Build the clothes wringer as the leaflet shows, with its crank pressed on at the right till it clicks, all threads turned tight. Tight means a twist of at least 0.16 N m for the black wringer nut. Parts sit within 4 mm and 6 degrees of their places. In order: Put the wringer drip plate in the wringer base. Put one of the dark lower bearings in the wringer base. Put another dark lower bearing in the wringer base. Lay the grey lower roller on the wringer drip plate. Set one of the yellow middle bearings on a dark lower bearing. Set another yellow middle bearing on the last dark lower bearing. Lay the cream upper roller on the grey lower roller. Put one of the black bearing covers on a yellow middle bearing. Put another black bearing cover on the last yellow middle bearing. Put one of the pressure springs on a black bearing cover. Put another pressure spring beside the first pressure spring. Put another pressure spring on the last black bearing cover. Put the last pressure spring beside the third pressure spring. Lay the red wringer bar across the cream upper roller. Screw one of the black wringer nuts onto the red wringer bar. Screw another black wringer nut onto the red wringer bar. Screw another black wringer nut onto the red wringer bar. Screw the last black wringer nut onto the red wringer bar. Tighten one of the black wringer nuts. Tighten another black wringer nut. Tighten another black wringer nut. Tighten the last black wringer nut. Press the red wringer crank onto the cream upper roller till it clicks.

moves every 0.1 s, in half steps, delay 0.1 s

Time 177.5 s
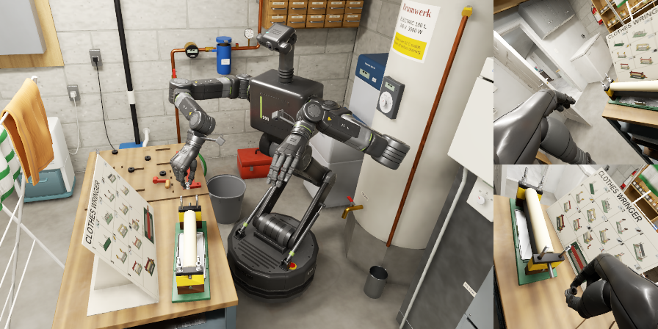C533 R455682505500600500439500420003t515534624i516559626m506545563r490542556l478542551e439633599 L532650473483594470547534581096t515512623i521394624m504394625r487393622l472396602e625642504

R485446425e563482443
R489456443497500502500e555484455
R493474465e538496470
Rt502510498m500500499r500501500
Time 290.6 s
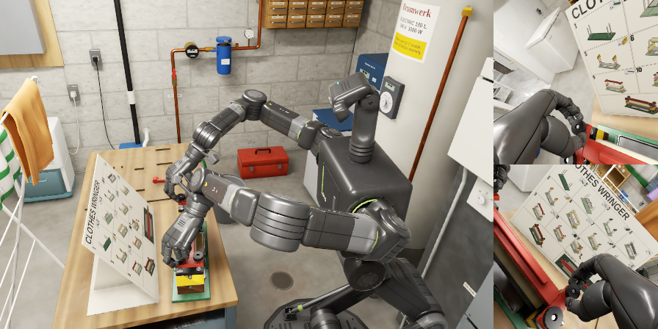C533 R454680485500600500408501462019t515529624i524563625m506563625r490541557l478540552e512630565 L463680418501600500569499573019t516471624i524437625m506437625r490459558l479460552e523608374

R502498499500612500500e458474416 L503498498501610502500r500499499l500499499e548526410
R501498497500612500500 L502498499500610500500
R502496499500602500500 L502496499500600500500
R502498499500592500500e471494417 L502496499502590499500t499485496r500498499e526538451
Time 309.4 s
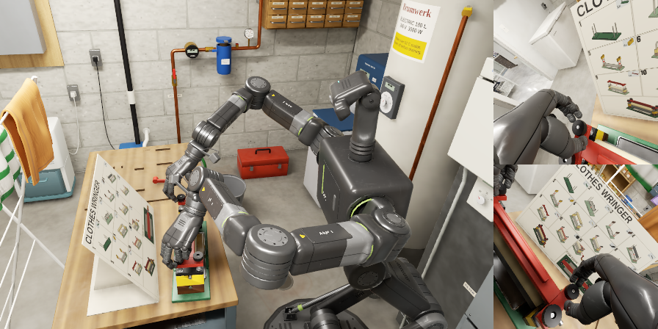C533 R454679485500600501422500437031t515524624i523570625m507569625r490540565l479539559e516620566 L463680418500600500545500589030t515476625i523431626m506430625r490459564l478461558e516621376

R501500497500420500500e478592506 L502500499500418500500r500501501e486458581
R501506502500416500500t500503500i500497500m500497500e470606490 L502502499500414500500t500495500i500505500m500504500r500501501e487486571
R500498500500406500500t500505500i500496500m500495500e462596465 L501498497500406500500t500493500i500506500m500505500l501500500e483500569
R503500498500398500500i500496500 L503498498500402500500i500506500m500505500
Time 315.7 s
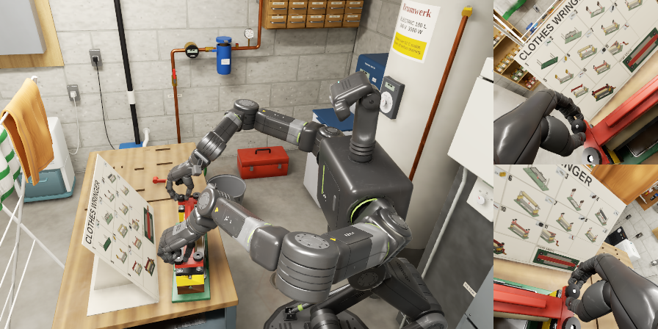C533 R454680485500600500401500515018t514530624i524562625m507563625r490543556l478542551e505637556 L463680418500600500600500502017t514470624i525438625m506437625r490457556l478458551e532615355

L499496498501532502500
L500496500500532500500
R502498499500500500500 L502498499500498500500
hold
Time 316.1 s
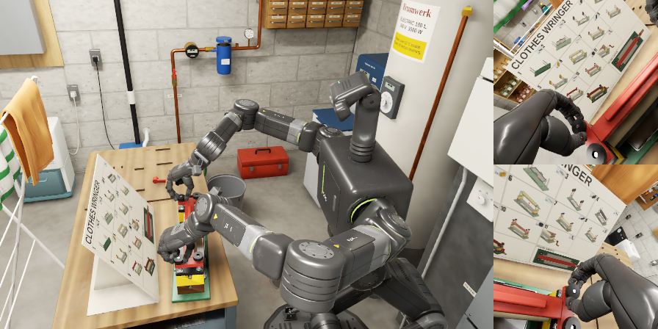C533 R454680485500600500401500515018t514530624i524562625m507563625r490543556l478542551e505637556 L463680418500600500598500483017t517470625i524437626m506438625r490457556l478458551e534617352

hold
hold
hold
L500498500500514500500
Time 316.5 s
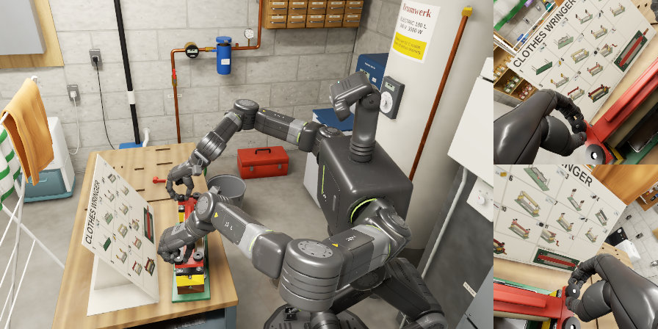C533 R454680485500600500401500515018t515530624i524562625m507563625r490543556l478542551e505637556 L463680418500600500599500490017t516470624i525438626m506438625r490457556l478458551e534616353

L500498500500526500500
L500498500501534502500
L501498502501532502500
R502498499500500500500 L502498499500494500500t497467486m500511495
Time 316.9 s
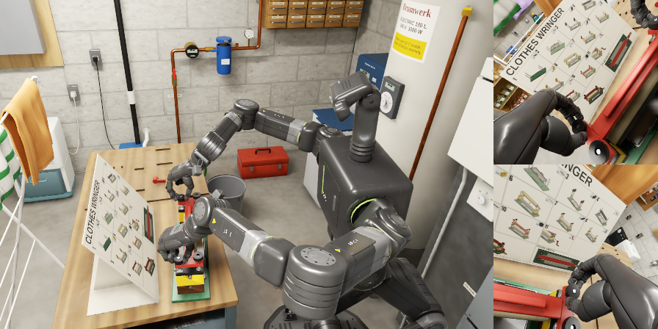C533 R454680485500600500401500515018t515530624i524562625m507563625r490543556l478542551e505637556 L463680418500600500596500471017t518470625i524437626m506438625r490457556l478458551e535619350

hold
hold
hold
hold
R501498502500510500500 L500498500500510500500
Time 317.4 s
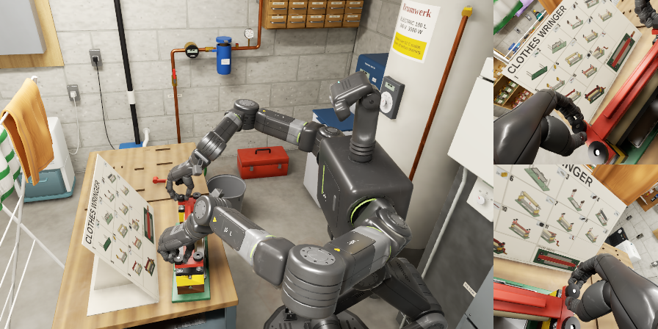C533 R454680485500600500401500514018t515530624i524562625m507563625r490543556l478542551e506637556 L463680418500600500598500479017t516470624i525437626m506438625r490457556l478458551e535618351

R501498502500516500500 L501498502500518500500
L501498502500522500500t497468486m500511495
R501498502500506500500 L501498502500522500500
hold
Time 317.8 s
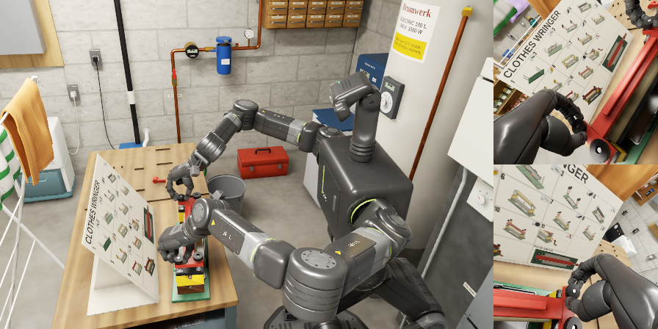C533 R454680485500600500402500521018t515530624i524562625m507563625r490543556l478542551e505637555 L463680418500600500595500470017t517470624i524437626m506438625r490457556l478458551e535619350

hold
Lt495468486
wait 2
Rt511532486i496485494 L501496502500504500500
hold
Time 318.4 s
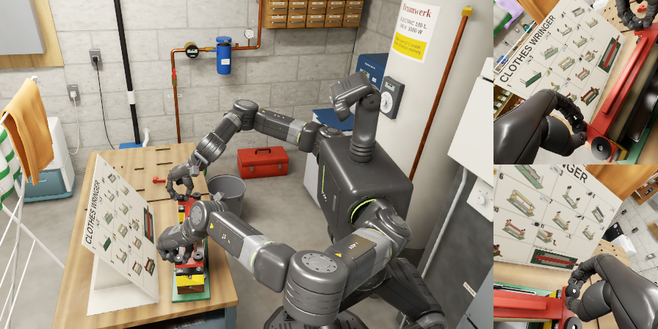C533 R454680485500600500402500521018t515530624i524562625m507563625r490543556l478542551e505637555 L463680418500600500594500465017t516470624i524437626m506438625r490457556l478458551e536620349

hold
R502498503
hold
hold
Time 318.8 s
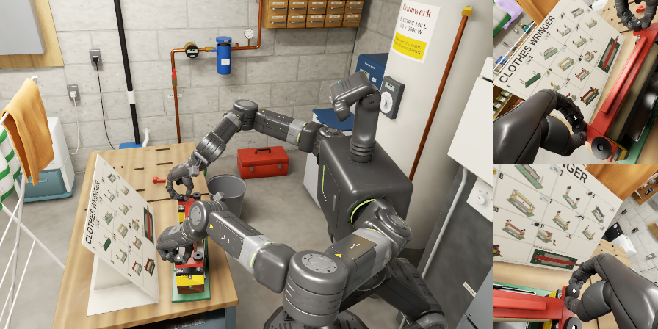C533 R454680485500600500402500521018t517530624i523563625m507563625r490543556l478542551e505637555 L463680418500600500593500464017t516470624i524437626m506438625r490457556l478458551e536620349

Rt504517495i499492498m499492497 Lt496483495i498509497m500505498
R501496502t499500500i500499500m500499500 Lt500501500i500501500m500501500
Rt500499500i500501500m500501500 Li500499500m500499500
Rt500499500i500502500m500502500 Lt500501500i500499500m500498500
Rt501499500i500502500m500502500 Lt499501500i500498500m500497500
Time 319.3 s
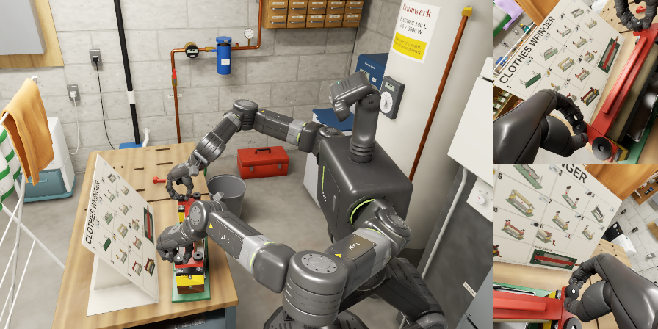C533 R454680485500600500402500522022t516527625i523565625m507564625r490543556l478542551e505637555 L462680418500600500593500464021t517473625i525436626m506437625r490457556l478458551e536620349

R503494501t500499500i500503500m500503500 L503492501t499501500i500497500m500497500
R503476501t499494500i500506500m500506500r500498504l500499503 L503474501t499506499i500493500m500492500r500502504l500502503
R503458501500498500500t499495500r500499503 L503454501500496500500t499505499r500501504l500501503e508474505
R505452501501486502500t499497500i500503500r500498507l501498506 L505454501500482500500t499503499m500496500r500502507l501502506
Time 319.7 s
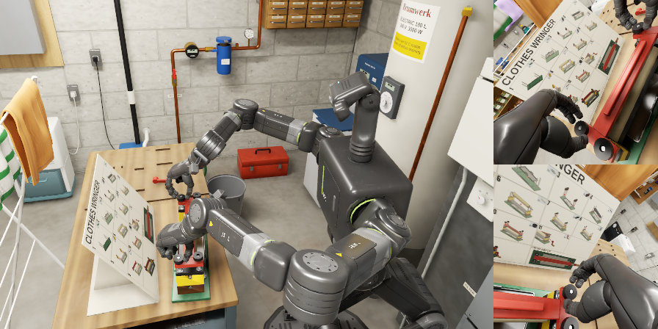C533 R454677486500600500402500522030t516524625i523570625m507569625r490542558l478541552e505636555 L463677418500600500593500463030t516476625i524431626m506431625r490458558l478459552e536620349

R510460501501472502500t499500500l500499503 L508462502500466500500t499500500l500501504
R511474503500458500500r500500504l500500503 L511478503500452500500i499500499r500500504l500500503
R513484502499446498500r500500502l500500502 L513484502500440500500r500500502l500500502
R518490503499428498500r500500502e530510550 L515492502500420500500r500500502e477458551
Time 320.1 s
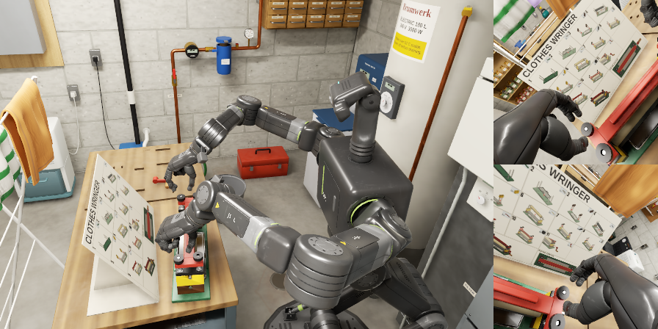C533 R455671486500600500400500499034t515522625i523571625m507571625r490541563l478540557e507634559 L464671418500600500599500489034t515478624i524429625m506429625r490459564l478460557e537613352

R524494504500412500500i501500500e536514555 L518492503500402500500e468452571
R526494505498400501500r500500502l501500501e535520549 L521494504498392501500r500500502l500500501e460458585
R526498505498396501500 L524496504499390498500e457470592
R524498504498394501500 L521498504499388498500e457480594
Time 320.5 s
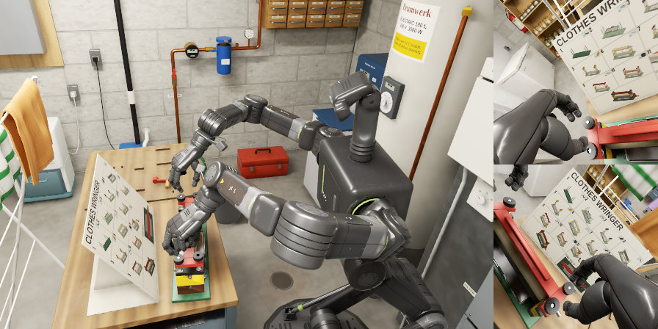C533 R460670486500600500420500440034t515523625i524571625m507571625r490541566l478540558e514636569 L468670419500600500584500555034t515477624i523429625m506429625r490459566l478460559e531605364

R524500502500396500500l500499501 L522500501499388498500l501501501e461490589
R526502500500398500500 L522502501500388500500e461504582
R525508499500406500500 L522504501500390500500e467516565
R519506500500426500500 L522506501499394498500e469522556
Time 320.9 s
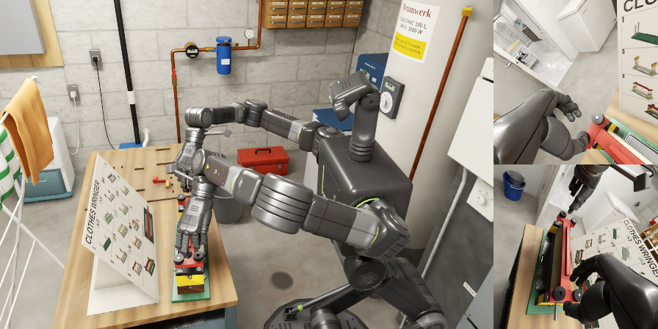C533 R465671487500600500487500401034t515523625i524571625m507571625r490541566l478539560e513642568 L472670420499600500510500599034t515477624i523429625m506429625r490459566l479461560e522603385

R513506499500446500500 L522508501499400498500e482510551
R509502499500470500500 L519506500500420500500e489502540
L514502501500442500500e491506524
L509500499502468499500
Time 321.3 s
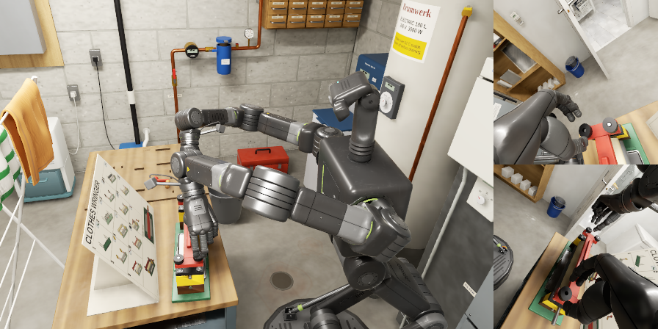C533 R467672488500600500513500401034t515523625i524571625m507571625r490541566l478539560e511644565 L475671420500600499453500588034t515477624i523429625m506429625r490459566l479461560e519605392

hold
hold
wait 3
R502498496
R504498495
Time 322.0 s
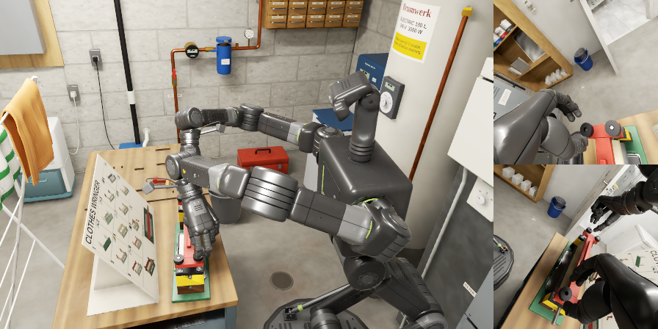C533 R467672488500600500513500401034t515523625i524571625m507571625r490541566l478539560e511644565 L476672420500600500449500586034t515477624i523429625m506429625r490459566l479461560e518605392

hold
hold
hold
R502514499 L502516499
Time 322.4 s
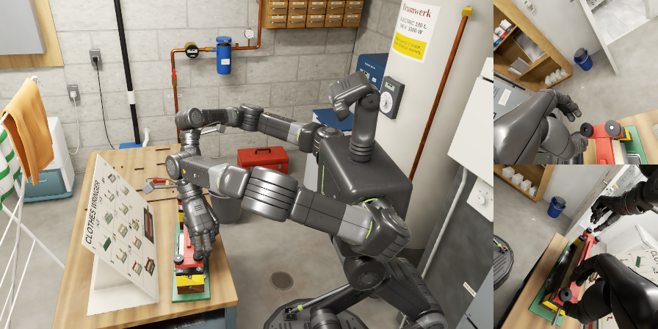C533 R467672487500600500513500401034t515523625i524571625m507571625r490541566l478539560e511644565 L476672420500600500449500586034t515477624i523429625m506429625r490459566l479461560e518605392

R501530497 L502532499
R502536496 L501536497
R503528498t500504500i500497500m500497500 L502530496t500497500i500501500m500502500
R503516498t500506500i500495500m500495500 L503516498t500495500i500503500m500504500
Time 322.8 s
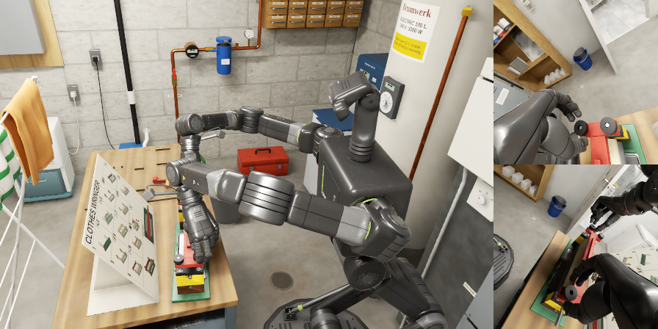C533 R467678487500600500512500401033t515523625i524571625m507571625r490541566l478539560e511646565 L475678420500600500449500586034t515477624i523429625m506429625r490459566l479461560e517608392

R502504499i500495500m500495500 L504506500
Rt500505500i500494500m500495500 Lt500496500i500503500m500504500
R502498499t499500500i500494500m500495500 Lt500496500i500503500m500504500
Ri500494500m500499500 Lt500496500i500503500m500504500
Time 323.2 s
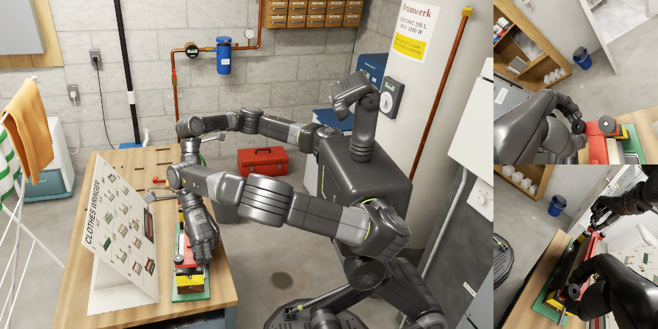C533 R467679487500600500513500401022t515528625i524565626m507565626r490541566l478539560e511647566 L476679420500600500449500586024t515472625i523433625m506434625r490459566l479461560e517609392

Rt500505498i499498499m499498498 Lt500501500i500503501m500504501
Rt501513496i499497498m499495497r500500498l501500498 Li500503500m500499500
R502498499500522500500t502518495i498495498m499493497r500500497 L502498499499522503500i500504500
R502498499500562500500t501513497m500494499l501501497 L501498497501562502500t500497499i500501499m500502499
R503496498501592502500m500495499r500500497 L503498498500592500500t500491498i500503499m500506499r500500498l500500499e522470475
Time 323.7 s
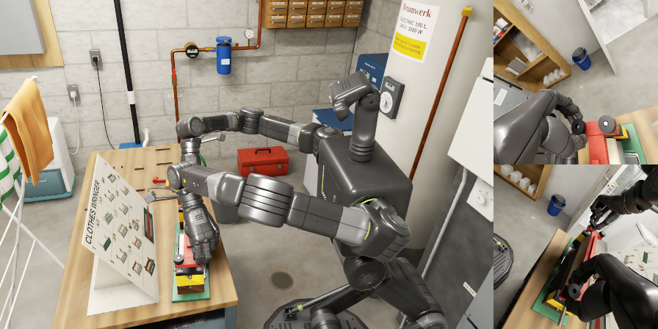C533 R467679487500600500507500400020t515529624i524564625m506564625r490541565l479539558e512647567 L475679420500600500453500589023t515473625i524435625m506435625r490459566l479461560e517608392

R503496498501602502500r500500497l501500498 L503496498500600500500t501486496i499506498m500509497r500500497l500500497
R503498498500600500500t501513497i499493498m500493498r500500497l500500498 L502498499500598500500t501482495i499509498m500510497l501500497
R501498497500598500500t501515496i499492498m500492497r500500497l500500498 L501498497500598500500t500483495r500500497e529482445
R501498497500598500500t501516495i499491497m500491496l500500498 L501496497501598502500r500500497l501499497
